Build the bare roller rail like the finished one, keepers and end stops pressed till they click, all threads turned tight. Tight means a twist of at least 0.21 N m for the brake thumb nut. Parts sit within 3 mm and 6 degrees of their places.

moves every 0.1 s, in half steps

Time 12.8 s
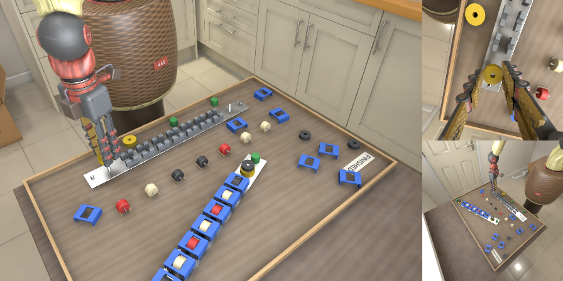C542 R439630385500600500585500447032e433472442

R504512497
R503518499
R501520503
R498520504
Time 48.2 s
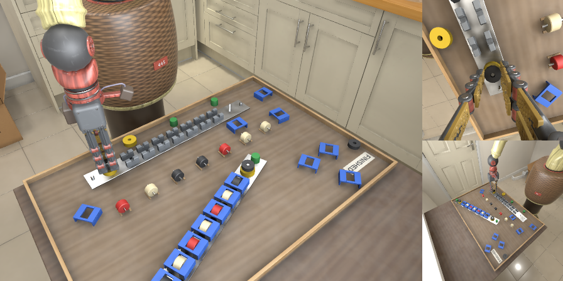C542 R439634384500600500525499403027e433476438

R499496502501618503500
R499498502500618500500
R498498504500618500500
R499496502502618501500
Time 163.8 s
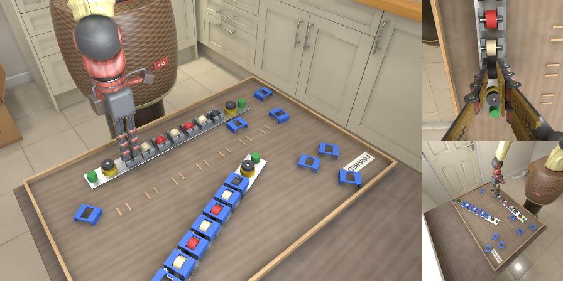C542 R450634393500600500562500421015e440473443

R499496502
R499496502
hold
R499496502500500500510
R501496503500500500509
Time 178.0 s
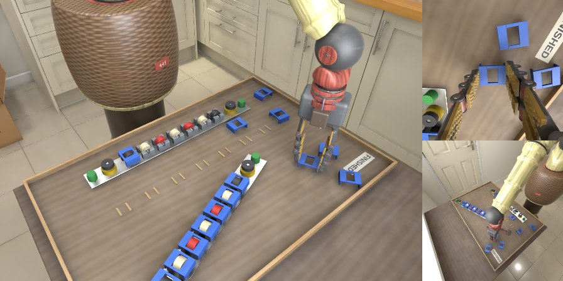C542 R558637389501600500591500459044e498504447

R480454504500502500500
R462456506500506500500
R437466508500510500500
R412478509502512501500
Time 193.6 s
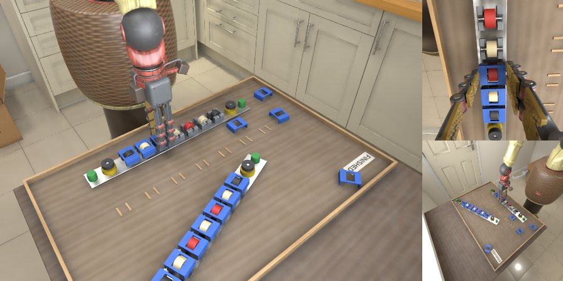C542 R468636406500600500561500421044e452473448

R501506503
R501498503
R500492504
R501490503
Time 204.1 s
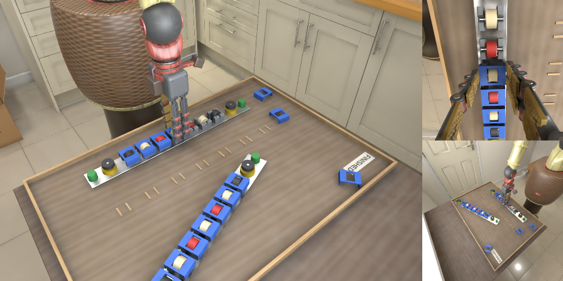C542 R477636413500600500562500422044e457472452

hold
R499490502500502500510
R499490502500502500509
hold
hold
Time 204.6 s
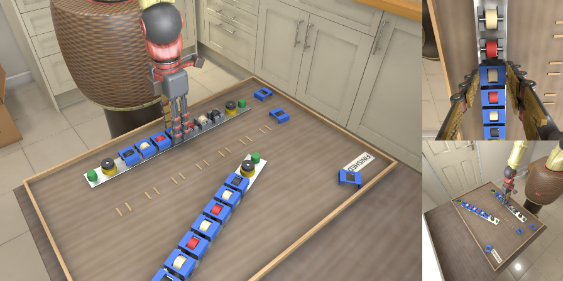C542 R477636413500600500562500421044e457472452

hold
hold
hold
hold
hold
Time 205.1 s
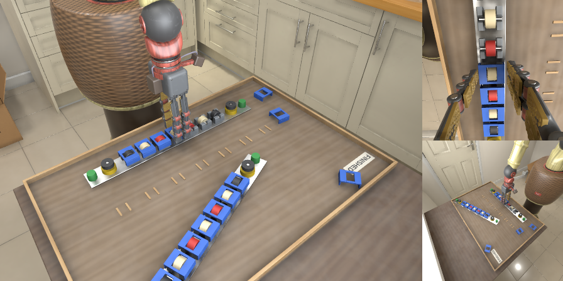C542 R477635413500600500561500421053e457471453

hold
R499490502
R499474502
R508466506500500500506
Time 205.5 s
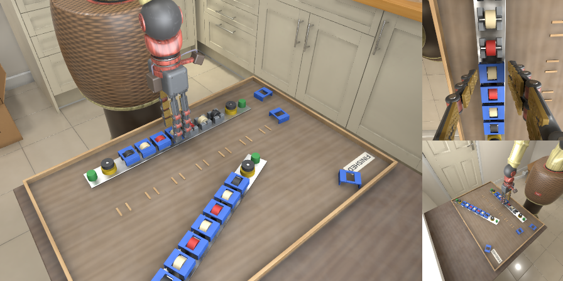C542 R477633413500600500561500421053e456469454

R523474513
R547484518500502500500
R570492525500504500500
R594494531500504500500
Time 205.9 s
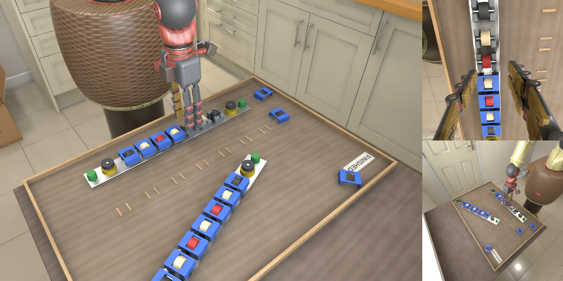C542 R486629416500600500560500420055e461468458

R608496538500504500500
R618494541500506500500
R620496541
R621496540501504498500
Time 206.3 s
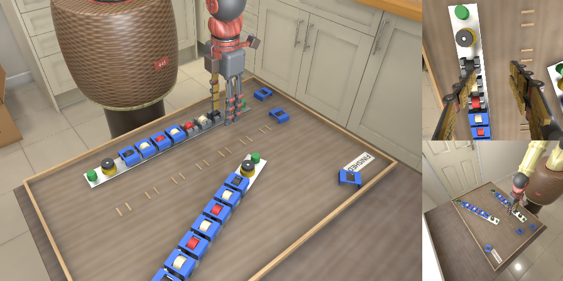C542 R512629424499600500557500418059e475470464

R619496539501506498500
R613498536499506497500
R601506535499504497500
R582512528502504496500
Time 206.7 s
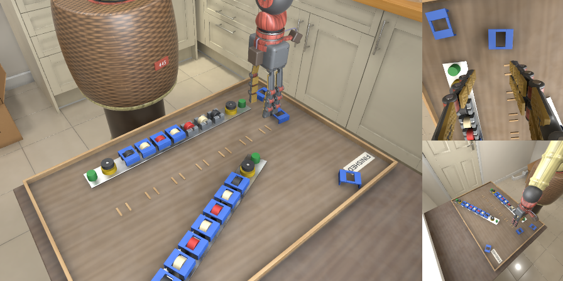C542 R536630432499600499554500416059e488475470

R562512518502504496500
R541510511
R523506507
R509502504501502498500
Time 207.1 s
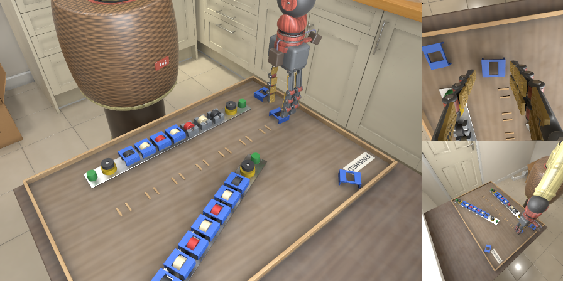C542 R547633435500600500553500415059e494479471

hold
hold
hold
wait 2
R496498498
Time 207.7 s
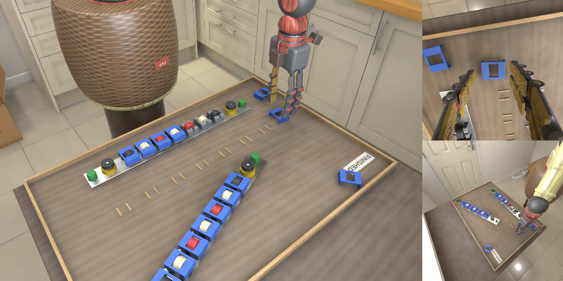C542 R547633436500600500552500415059e495480471

R495498497
hold
R496496498
hold
R498498499
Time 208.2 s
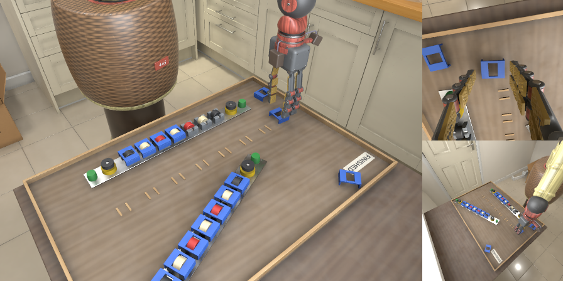C542 R547633435500600500552500415059e494480471

R498506499
R498514499
R497520501
R498520499498500499460
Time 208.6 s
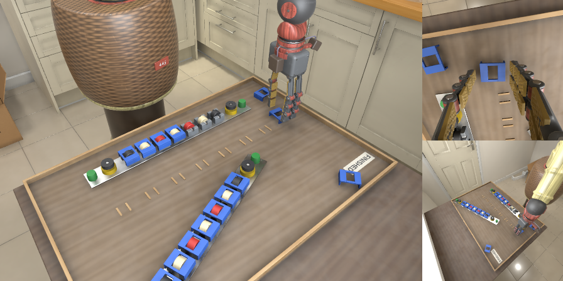C542 R547637435500600500552500415059e496482470

R498514499498500499460
R497508501500500500460
hold
R497498501501500498460
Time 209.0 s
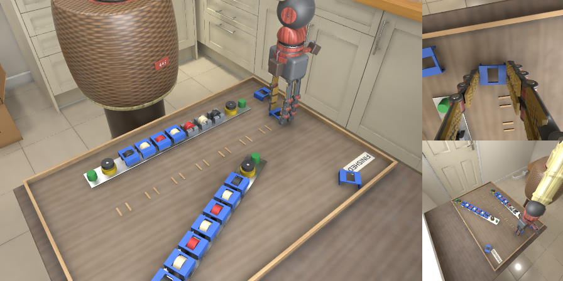C542 R547639435500600500552500415044e497484469

R498496499501500498460
R496496500500500500490
R496496500500500500490
R498496499500500500490
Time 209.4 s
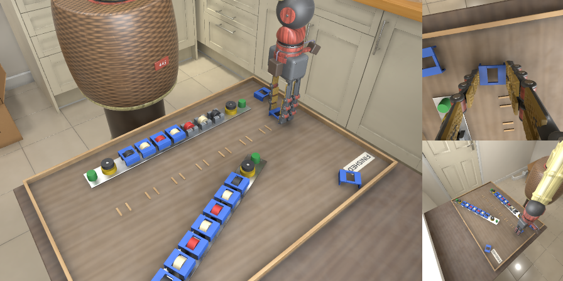C542 R547639435500600500552500415044e497484469

R498498499
hold
hold
hold
R497484501
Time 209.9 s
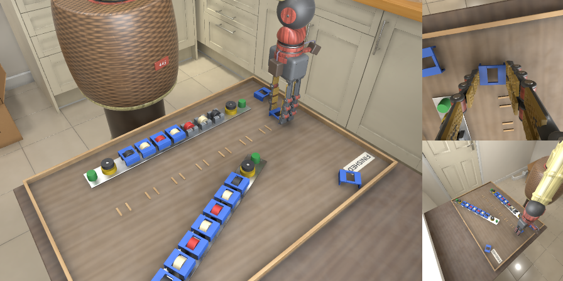C542 R547639435500600500552500415044e497484469

R494472499
R482458496
R466456493500498500500
R445462485500496500500
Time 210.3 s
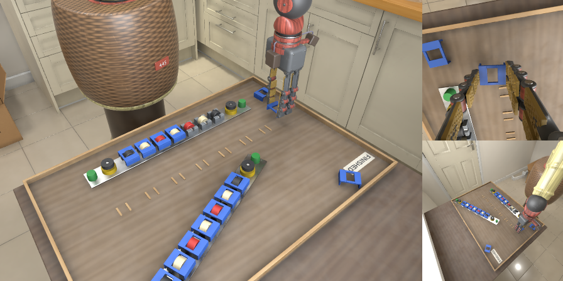C542 R544632434500600500553500415044e492478470

R424474482500496500500
R409484477500496500500
R397490475502494501500
R393494474501494503500
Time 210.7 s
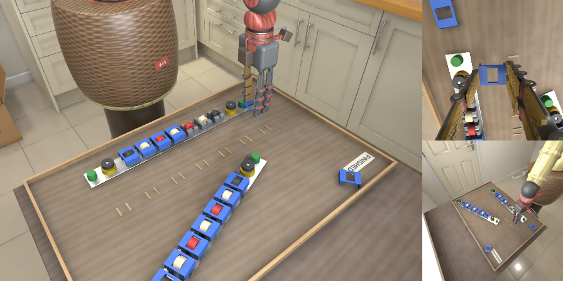C542 R526628430501600500556499417044e481471467

R392496475499496502500
R393496474499496502500
R393496474499494502500
R403500476499494502500
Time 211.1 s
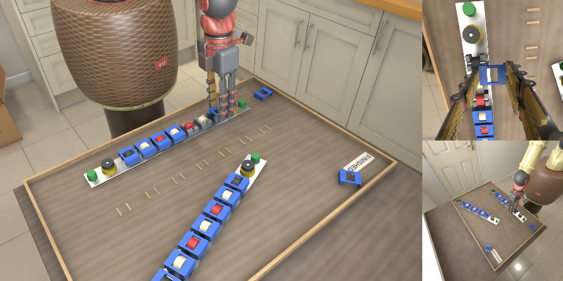C542 R502628424501600500559500419044e469467463

R414504481499496502500
R434504484499496502500
R451504490
R470502493
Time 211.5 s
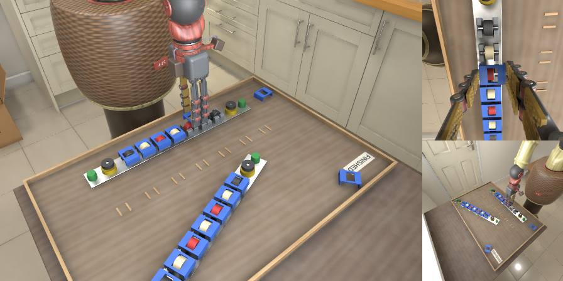C542 R487629420501600500561500421044e462467460

R481500498
hold
hold
hold
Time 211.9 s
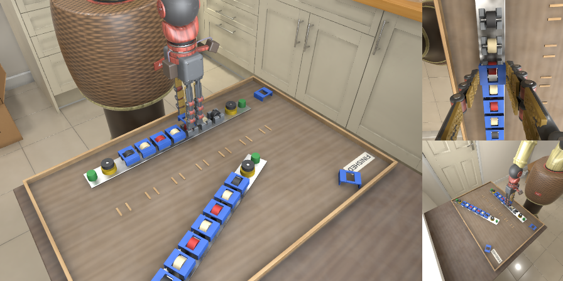C542 R485630419500600500561500421044e461467459

hold
hold
R501496503
hold
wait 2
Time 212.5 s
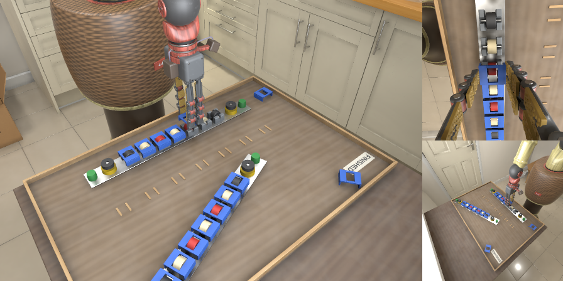C542 R485630420500600500561500421044e461467459

R499502502
R499508502
R498518504
R498524504
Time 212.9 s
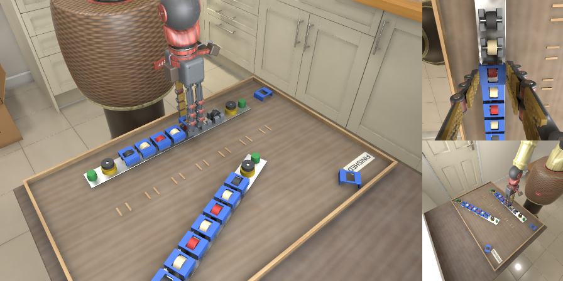C542 R485633420500600500561500421044e462468458

R499520502
R499512502
R499508502
R499510502
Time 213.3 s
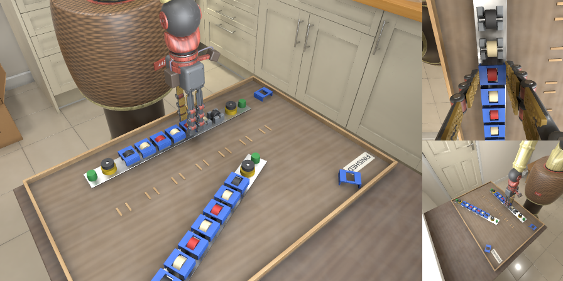C542 R485636420500600500561500421044e463471456

R499514502
R499520502
R499524502
R499526502
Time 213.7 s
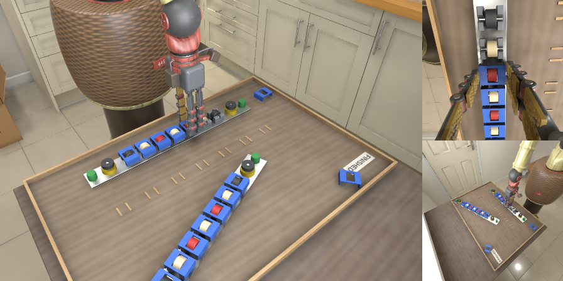C542 R485636420499600500561500421044e463472456

R499526502
hold
hold
R499516502
R499506502
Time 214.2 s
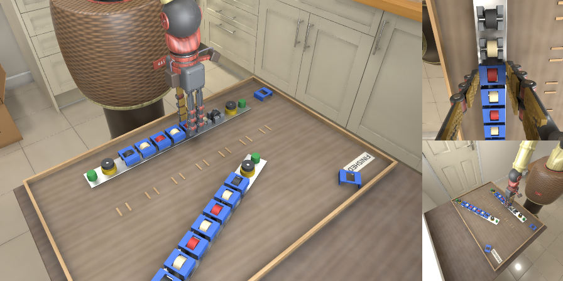C542 R485636420499600500561500421044e464472456

R499498502
R499492502
R499490502
hold
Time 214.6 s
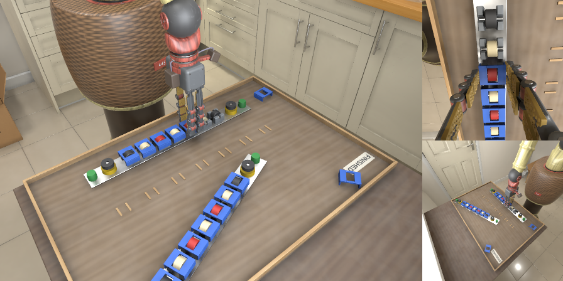C542 R485636420499600500561500421044e463471456

hold
R499490502501500498510
R499490502501500498509
hold
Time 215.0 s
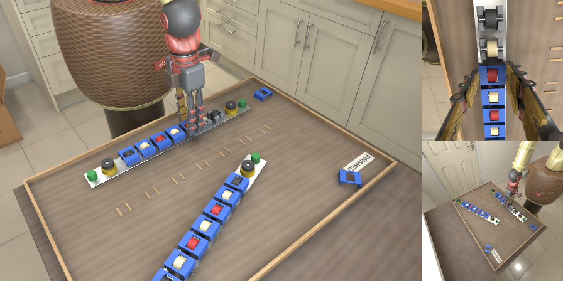C542 R485636420500600500561500421044e463471456

hold
hold
hold
R498498504
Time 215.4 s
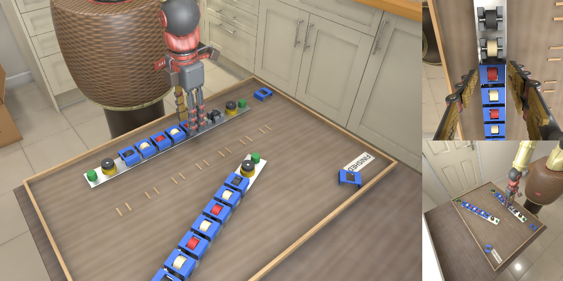C542 R485635420500600500561500421053e462470456

R499484502
R502470501500496500500
R512470497500482500500
R525478490500464500500
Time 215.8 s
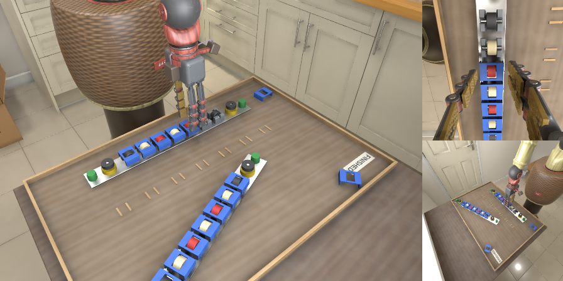C542 R486631419500600500565500424053e462468459

R544488481500442500500
R562494472500424500500
R578496466500408500500
R587494462501400498500
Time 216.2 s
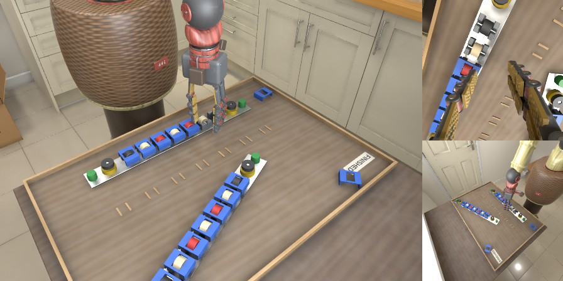C542 R500629413500600500595500469053e468470457

R589494462501396498500
R587494462499394497500
R589496462499394497500
R590496461499396497500
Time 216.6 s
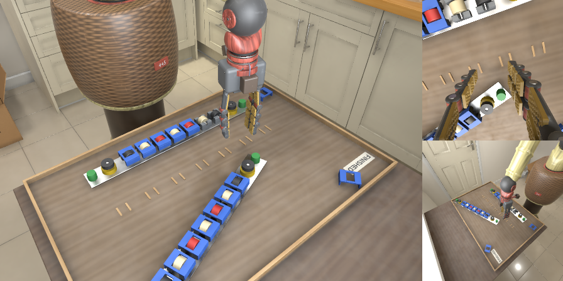C542 R519629405500600500589500546053e478477454

R590496459499396497500
R590496461499394497500
R588498460499394497500
R588496460499394497500
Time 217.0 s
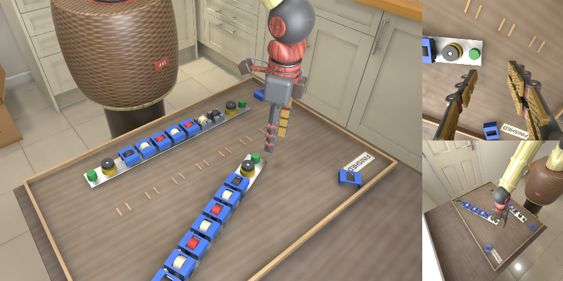C542 R539629395500600500529500596053e487486451

R590496461499394497500
R590496461499396497500
R590498461498396499500
R587498462499396497500
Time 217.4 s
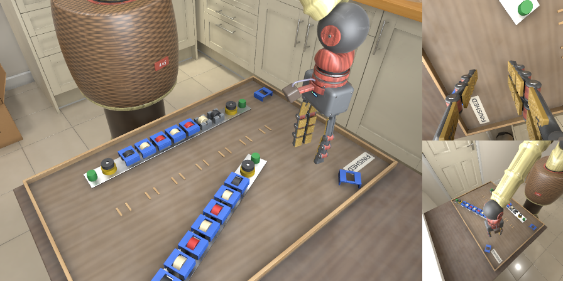C542 R559629386499600500452499588053e497500447

R581504465499402497500
R570510469499410497500
R551514476499426497500
R537510482499444497500
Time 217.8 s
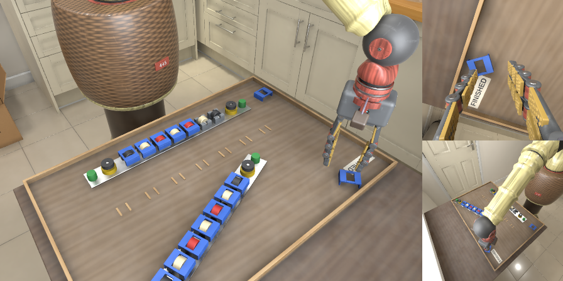C542 R575631380499600501408499540053e504517444

R522504491499466497500
R511502496499482497500
R503500499499492497500
hold
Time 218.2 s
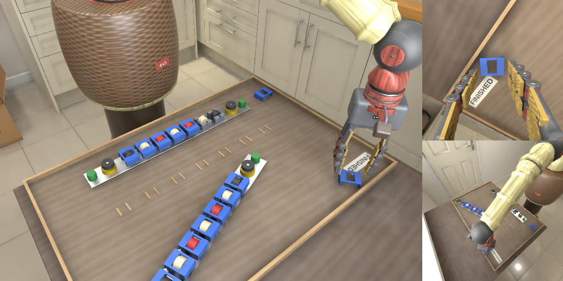C542 R579633378500600500403500522053e506523444

hold
hold
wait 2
R495496502
R493494501
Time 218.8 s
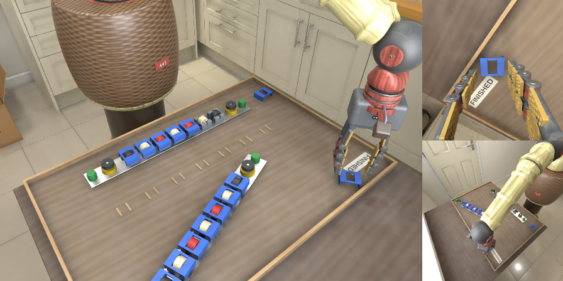C542 R579633378500600500403500523053e506523444

hold
hold
R496498503
hold
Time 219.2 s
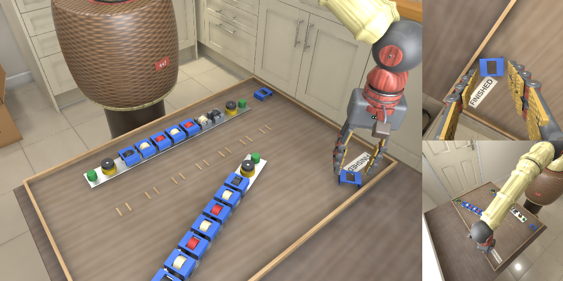C542 R579633378500600500403500523053e506523444

R496502503
R495512502
R495520502
R497522501
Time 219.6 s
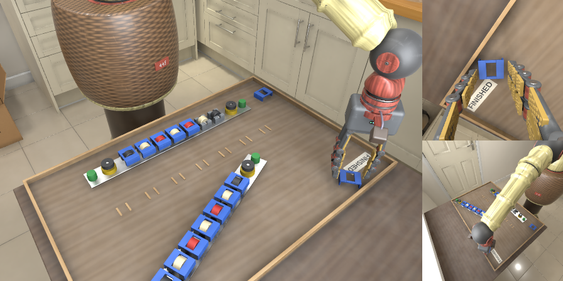C542 R579636378500600500403500523053e506525443

R497516501500500500460
R496512505500500500460
R496502503498500499460
hold
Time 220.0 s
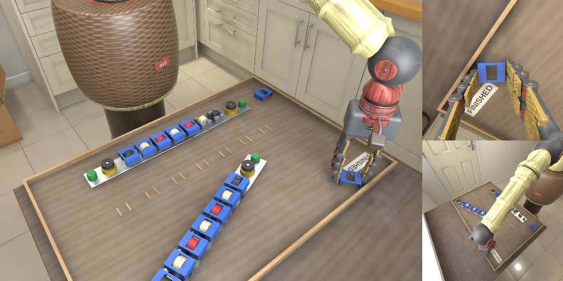C542 R579639378500600500403500523045e506527443

R496496503500500500460
R496498503500500500490
R497498501500500500490
R497496501500500500490
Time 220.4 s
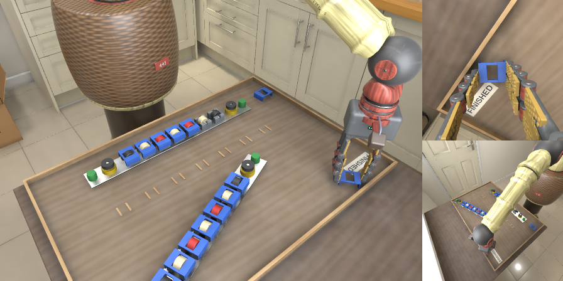C542 R579639378500600500403500523044e507528443

hold
R495496502
hold
hold
R496496503
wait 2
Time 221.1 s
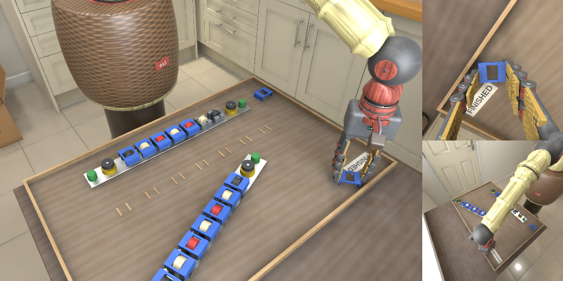C542 R579639378500600500403500523044e506527443

R496482503
R494468504
R482456509500504500500
R466456521500508500500
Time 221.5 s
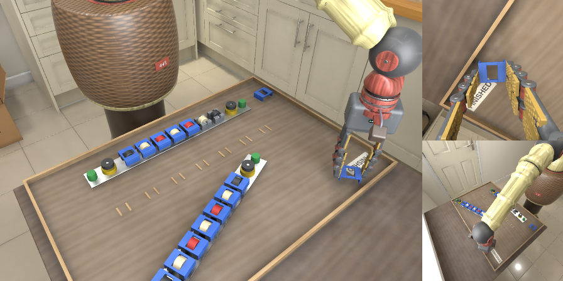C542 R577634378500600500403500524044e505521444

R444462533500512500500
R426472544502518501500
R408484554502522501500
R399490558502522501500
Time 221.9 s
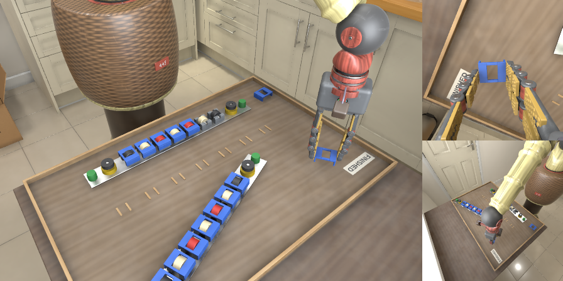C542 R563629387501600499407501536044e498500448

R393494562501522503500
R393494562501524503500
R395496563502524501500
R395496563502524501500
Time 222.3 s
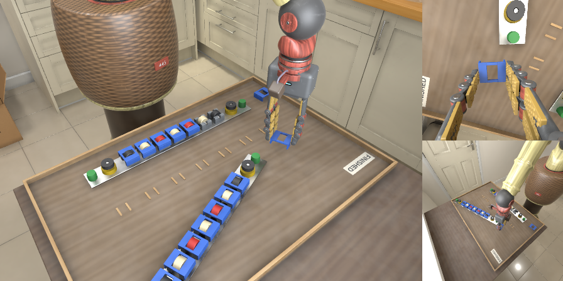C542 R540628401501600499414501552044e487484454

R394496560501524503500
R394496560501524503500
R395498563501522503500
R397498562502522501500
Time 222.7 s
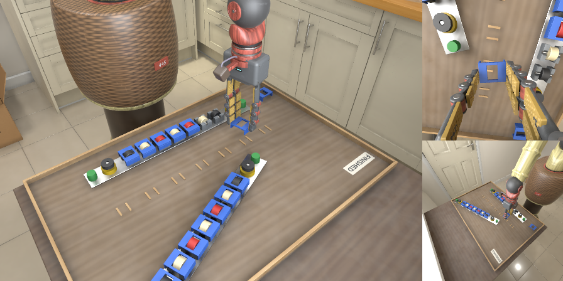C542 R517628414501600499425501566044e476473460

R405500557502522501500
R417502549501520503500
R435504540501516503500
R453502529502512501500
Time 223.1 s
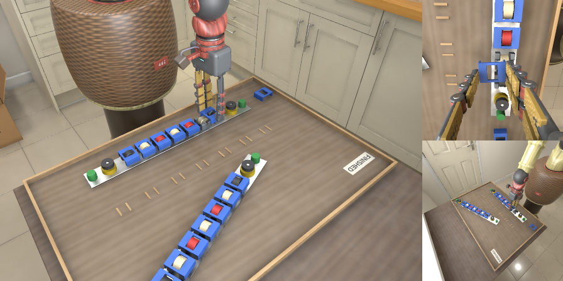C542 R499629425501600499435501576044e468467463

R469502519502508501500
R482500509
R491498505499502502500
hold
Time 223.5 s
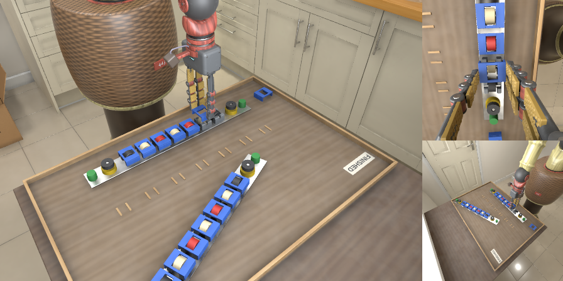C542 R495630427500600500439500579044e467467464

R499496502500500500500
hold
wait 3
R499498502
hold
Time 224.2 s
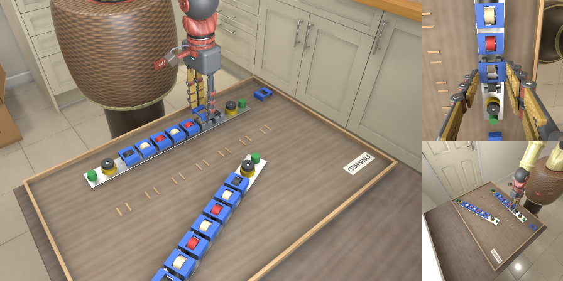C542 R495630427500600500439500579044e467467464

hold
hold
R500502500500502500500
R500508500
R497518501500502500500
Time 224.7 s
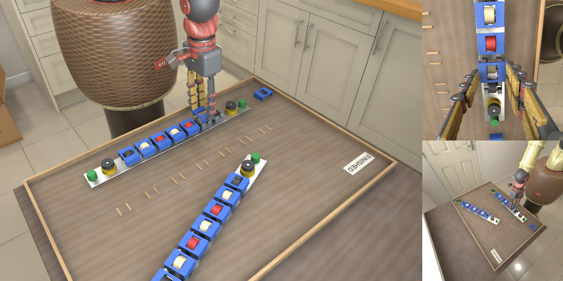C542 R495632427500600500439500579044e467468463

R497524501
R497520501
R499512502
R498514504
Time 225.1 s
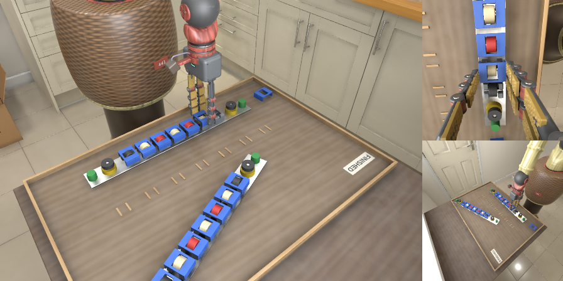C542 R495634427500600499440500580044e468470461

R499520502
R497526501
R496532503
R496536503
